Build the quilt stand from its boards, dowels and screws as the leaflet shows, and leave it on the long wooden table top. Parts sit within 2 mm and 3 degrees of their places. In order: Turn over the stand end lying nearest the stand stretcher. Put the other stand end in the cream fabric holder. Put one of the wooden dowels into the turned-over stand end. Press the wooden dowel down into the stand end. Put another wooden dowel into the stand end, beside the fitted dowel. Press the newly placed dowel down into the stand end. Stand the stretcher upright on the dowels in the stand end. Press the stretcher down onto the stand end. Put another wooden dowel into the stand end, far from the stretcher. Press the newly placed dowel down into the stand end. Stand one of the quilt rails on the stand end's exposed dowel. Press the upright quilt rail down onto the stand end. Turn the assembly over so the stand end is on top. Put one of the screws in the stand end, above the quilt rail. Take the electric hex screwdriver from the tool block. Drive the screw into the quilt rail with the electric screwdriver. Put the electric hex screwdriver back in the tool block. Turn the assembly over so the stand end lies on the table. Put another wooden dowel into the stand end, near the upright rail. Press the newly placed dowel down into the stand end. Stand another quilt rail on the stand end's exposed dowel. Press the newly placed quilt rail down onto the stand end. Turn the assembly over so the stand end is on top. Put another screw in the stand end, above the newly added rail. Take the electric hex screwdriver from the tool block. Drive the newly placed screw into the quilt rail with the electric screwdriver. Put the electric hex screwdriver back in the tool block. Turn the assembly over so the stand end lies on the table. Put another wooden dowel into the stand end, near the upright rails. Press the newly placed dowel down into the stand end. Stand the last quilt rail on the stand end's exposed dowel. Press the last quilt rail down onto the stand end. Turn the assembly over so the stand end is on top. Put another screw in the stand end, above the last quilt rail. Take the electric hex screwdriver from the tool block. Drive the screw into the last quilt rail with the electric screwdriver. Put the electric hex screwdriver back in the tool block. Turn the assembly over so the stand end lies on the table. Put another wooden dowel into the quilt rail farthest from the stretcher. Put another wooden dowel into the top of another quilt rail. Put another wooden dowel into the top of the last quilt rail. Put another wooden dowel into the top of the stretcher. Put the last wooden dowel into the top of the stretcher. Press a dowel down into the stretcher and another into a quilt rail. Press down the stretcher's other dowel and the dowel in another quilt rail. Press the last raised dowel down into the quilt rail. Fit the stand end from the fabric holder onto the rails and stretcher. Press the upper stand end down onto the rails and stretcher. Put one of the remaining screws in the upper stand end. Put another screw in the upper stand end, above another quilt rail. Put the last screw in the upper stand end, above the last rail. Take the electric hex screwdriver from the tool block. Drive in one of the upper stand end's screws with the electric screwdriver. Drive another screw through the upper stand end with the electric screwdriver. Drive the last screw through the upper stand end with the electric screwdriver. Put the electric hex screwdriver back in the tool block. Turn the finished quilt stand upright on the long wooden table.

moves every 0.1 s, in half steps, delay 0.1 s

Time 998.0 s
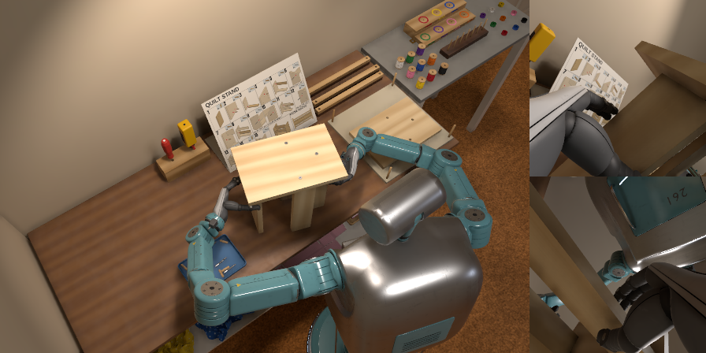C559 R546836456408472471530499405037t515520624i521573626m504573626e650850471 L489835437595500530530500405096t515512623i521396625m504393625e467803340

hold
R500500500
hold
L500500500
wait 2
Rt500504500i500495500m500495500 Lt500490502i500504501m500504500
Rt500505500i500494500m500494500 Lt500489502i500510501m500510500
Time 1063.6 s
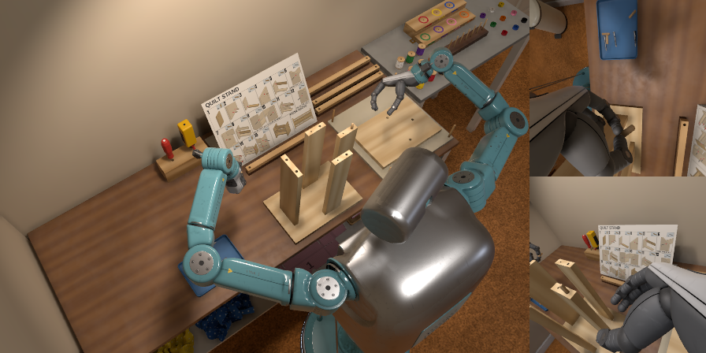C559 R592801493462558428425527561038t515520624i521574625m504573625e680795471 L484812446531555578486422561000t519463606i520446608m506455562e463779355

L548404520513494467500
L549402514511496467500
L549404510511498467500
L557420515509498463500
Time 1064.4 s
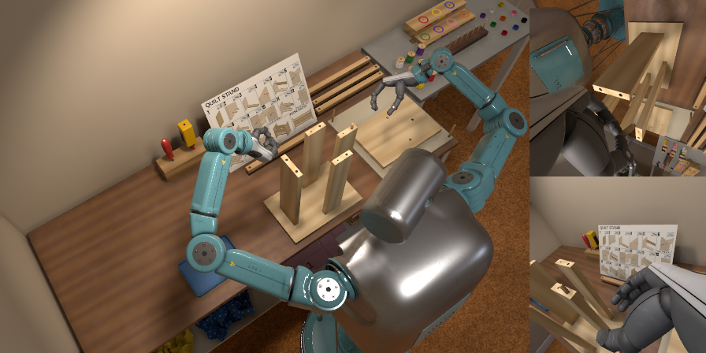C559 R592801493462558428425527561038t515520624i521574625m504573625e680796471 L511782457545526585439439551000t519463606i519447608m506455562e465777364

L577498543488484447500
L569500540484484448500
L563504538482484450500
L559510539480482456500e512522527
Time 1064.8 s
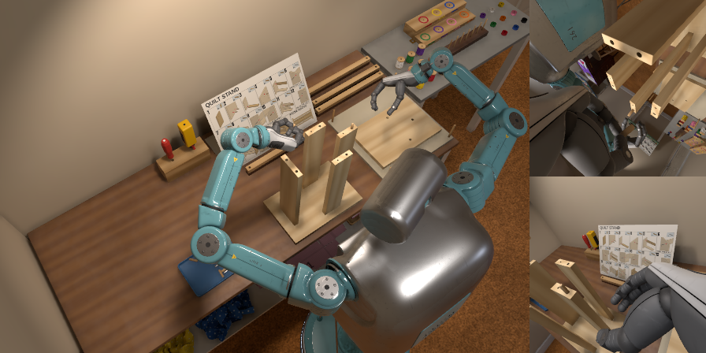C559 R592801493462558428425527561038t515520624i521574625m504573625e680796471 L527782467542519589414477546000t519463606i519447608m506455562e467784371

L557516543481484462500e515518531
L562532551488490475500
L563548556495494488500
L550554546498498496500
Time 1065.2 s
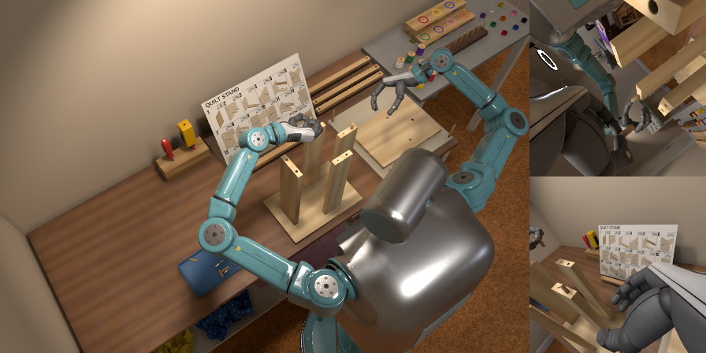C559 R592801493462558428425527561038t515520624i521574625m504573625e680795471 L538788476540520590409494541000t519463606i519447608m506455562e472788380

L532552529
L517542513
L506530504
L502514502
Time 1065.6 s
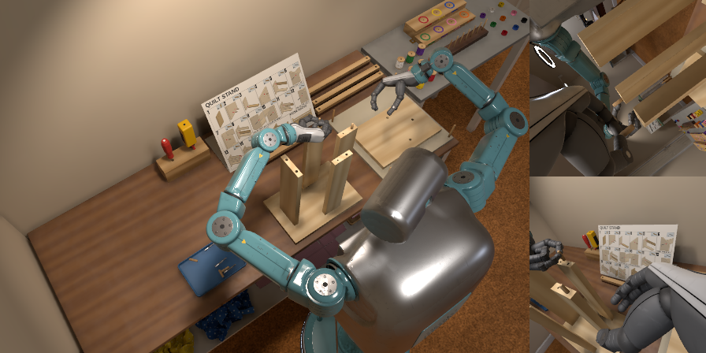C559 R591801493462558428425527561038t515520624i521574625m504573625e680795471 L543796480539520590409494541000t519463606i519447608m506455562e475793384

hold
L500500500
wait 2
L502502500502500498500
L506504503
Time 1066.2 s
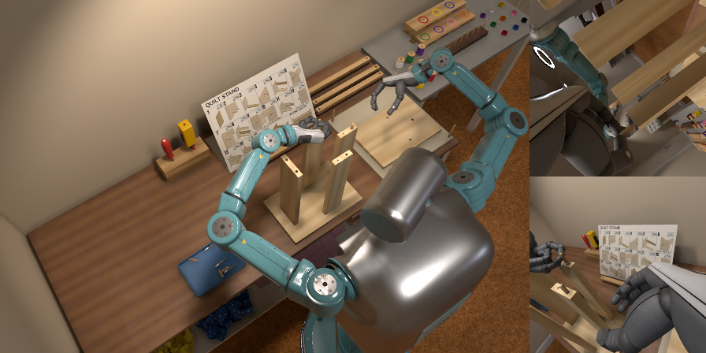C559 R592801493462558428425527561038t515520624i521574625m504573625e680795471 L543797480539520590409494541000t519463606i519447608m506455562e475794384

L504502502502500498500
L502500502
L500506500
L500510498
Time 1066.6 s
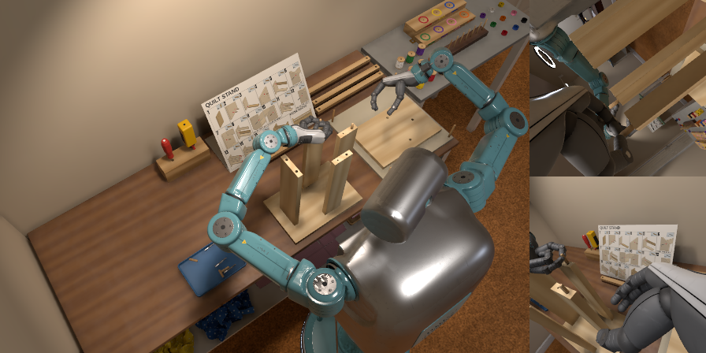C559 R592801493462558428425527561038t515520624i521574625m504573625e680795471 L543797481540518590409495541000t519463606i519447608m506455562e475795384

L500510498
L498506498
L500506500
hold
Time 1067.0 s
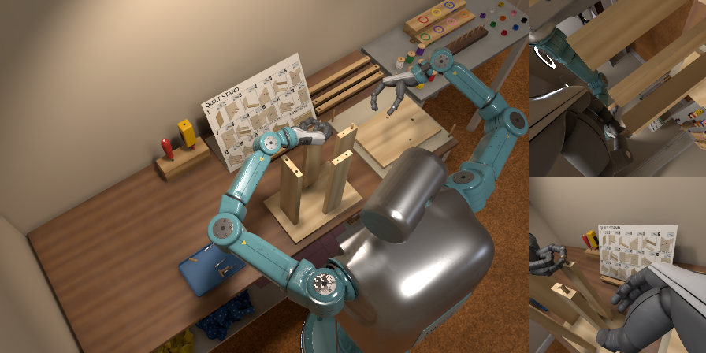C559 R592801493462558428425527561038t515520624i521574625m504573625e680795471 L543799480540518590409495541000t519463606i519447608m506455562e475796383

hold
L500508500
L500512500
L500512500
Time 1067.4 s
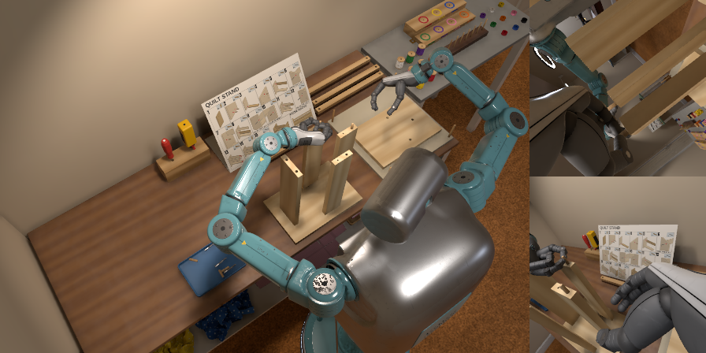C559 R592801493462558428425527561038t515520624i521574625m504573625e680795471 L543799480539518590409495541000t518463606i519447608m506455562e475796383

hold
hold
L500500500500500500500
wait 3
L500502500t501494498i501507496
L500506500t500499499i500501499
L500510500498500500500t500501500i500499500
Lt500502500i500498500
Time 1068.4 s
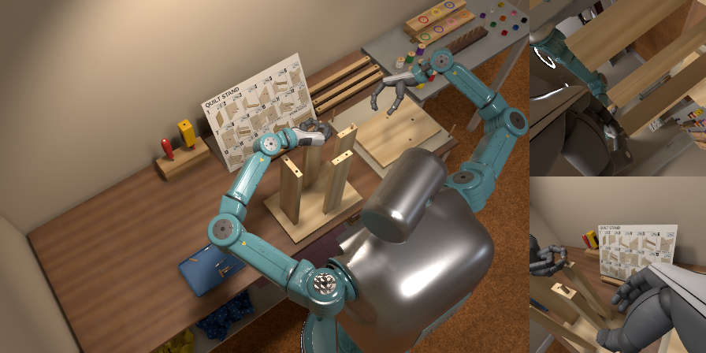C559 R592801493462558428425527561038t515520624i521574625m504573625e680795471 L543800480539517590409495541000t518464606i519446608m506455562e475797383

Lt500502500i500498500
Lt500503500i500497500
Lt500505501i499493500m500501503
Lt500503500i499494500m500501506
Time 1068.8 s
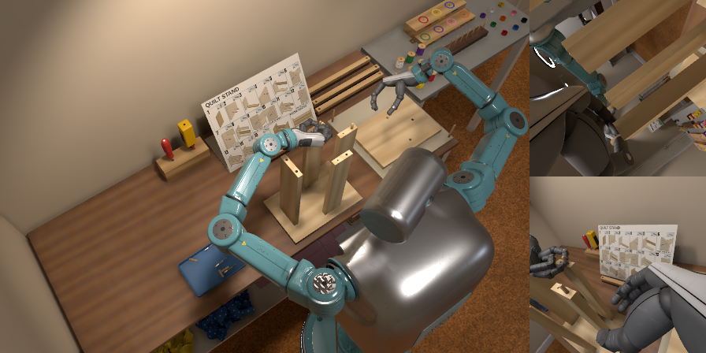C559 R592801493462558428425527561038t515520624i521574625m504573625e680795471 L543801480539518590409495541004t518467606i519442608m506455563e475797383

Lt500501500m500500507
Lm500500506
Lm500500506
Lm500500502
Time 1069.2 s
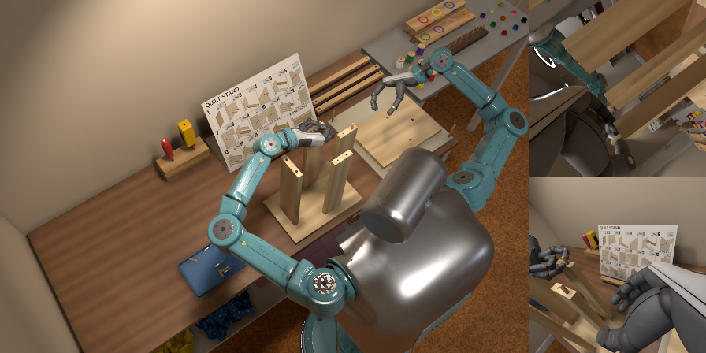C559 R592801493462558428425527561038t515520624i521574625m504573625e680795471 L543801480539518590409495541006t518468606i518438608m506456570e475797383

Lm500500502
Lm500500502
L498496498
L495492492
L492488481
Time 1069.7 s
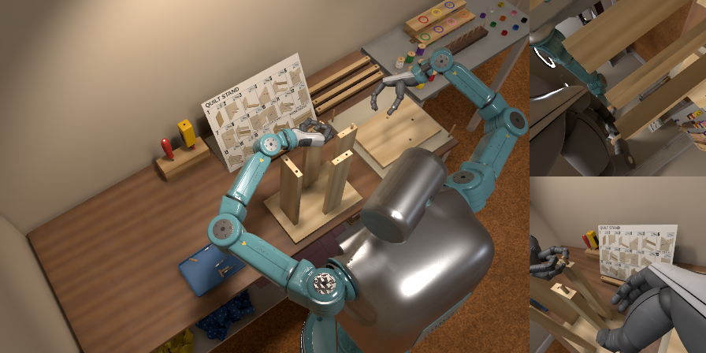C559 R592801493462558428425527561038t515520624i521574625m504573625e680795471 L543800480539518590409495541006t518468606i518438608m506456574e475797383

L488484473
L488484473
L493490485
L498498496
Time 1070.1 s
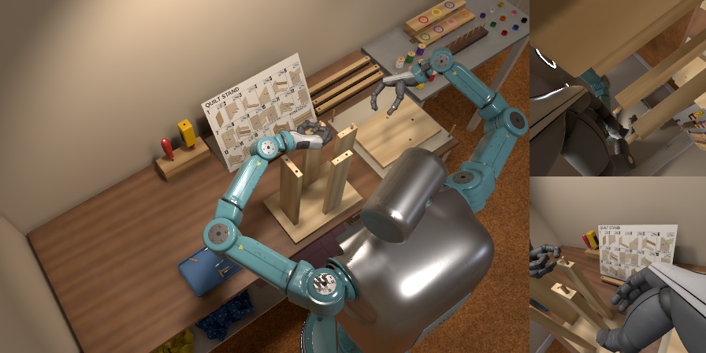C559 R591801493462558428425527561038t515520624i521574625m504573625e680795471 L541797475539518590409495541006t518468606i518438608m506456574e472795378

hold
hold
L483498487496496498500t500502501i500498500
L464496471490490497500t499508501i499493500
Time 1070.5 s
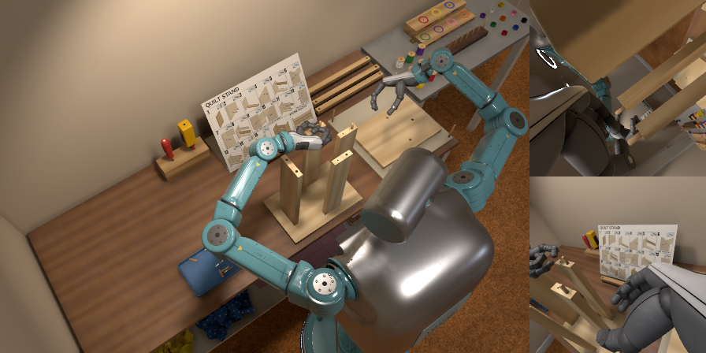C559 R592801493462558428425527561038t515520624i521574625m504573625e680795471 L539797473538520591408497539008t518469606i518436608m506456574e471795377

L446492455486484495500t498512501i498488500
L431490444483480492500t498516504i498484503
L419488437477476490500t497516510i498483511
L413488432475474490500t499515515i499484517
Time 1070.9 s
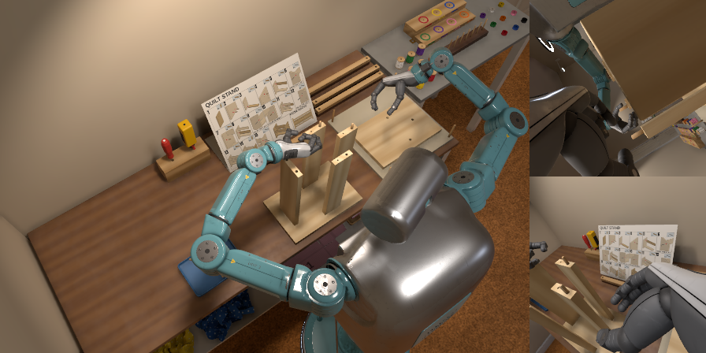C559 R592801493462558428425527561038t515520624i521574625m504573625e680795471 L525795463527529592404505527033t516485611i515420613m506456574e464790361

L412488430475474490500t501510513
L412488430477474492500t503507507
L412488430475474492500t501502503
L412488430475474490500t499501501
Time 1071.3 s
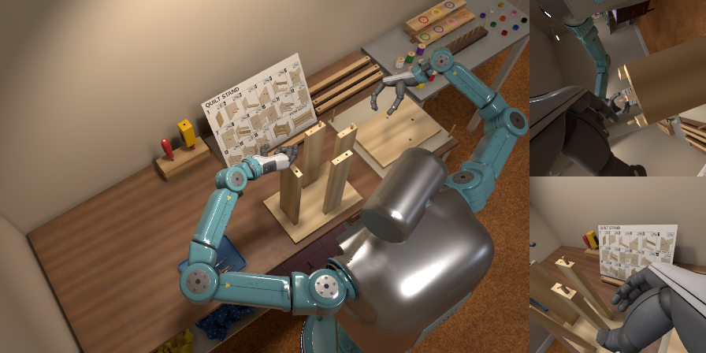C559 R592801493462558428425527561038t515520624i521574625m504573625e680795471 L506794448512544589401514506049t517497624i515409626m506456574e461784340

L409488432475474490500
L409488432475474492500
L409488432475474492500
L409488432475472490500
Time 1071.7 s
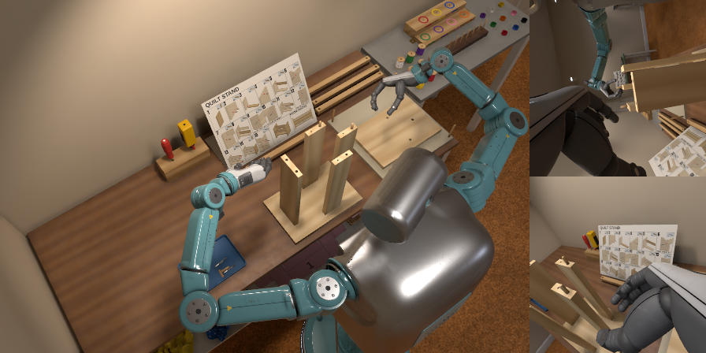C559 R592801493462558428425527561038t515520624i521574625m504573625e680795471 L487792433499559581403520484049t515497625i515410626m506456574e463782324

L409488432477472490500
L409490434477474492500
L411494434475474492500
L417502439475472490500
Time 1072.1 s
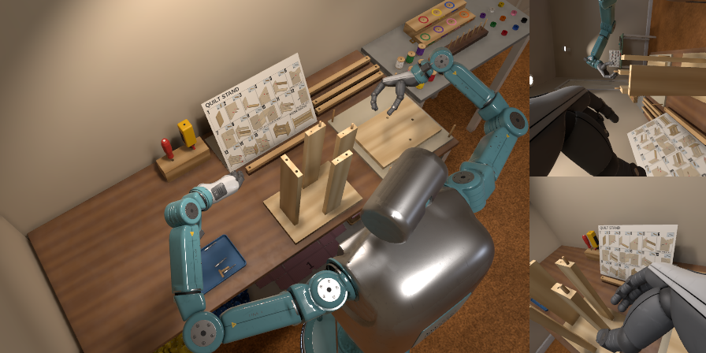C559 R592801493462558428425527561038t515520624i521574625m504573625e680795471 L467790419489572568410522462049t515497625i515410626m506456574e466782314

L436536452475472490500
L455574466473472492500
L468600475473472492500
L472606478475472490500
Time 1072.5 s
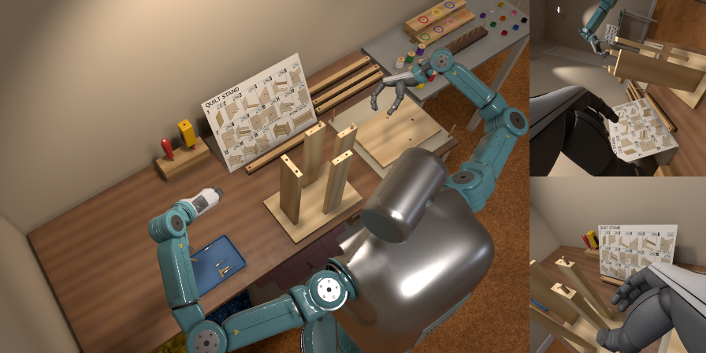C559 R592801493462558428425527561038t515520624i521574625m504573625e680795471 L456806409482586548423518438049t515497625i515410626m506456574e468784310

L472608478475472490500
L472608478473472490500
L472608478473472492500
L472610480475472492500
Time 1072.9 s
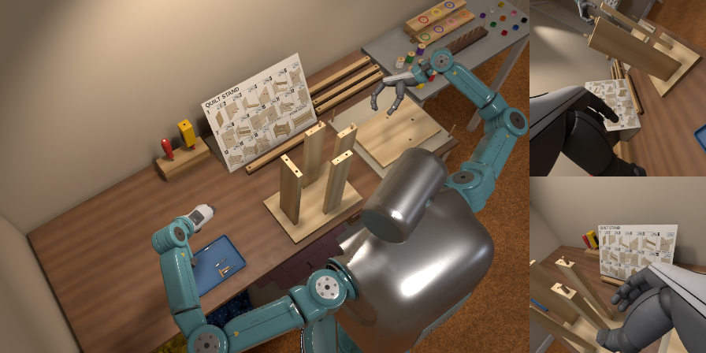C559 R592801493462558428425527561038t515520624i521574625m504573625e680795471 L450827404481594529437511423049t515497625i515410626m506456574e469786308

L472608480475472490500
L472608478475472490500e490504517
L472608478473472492500
L470608479475472492500
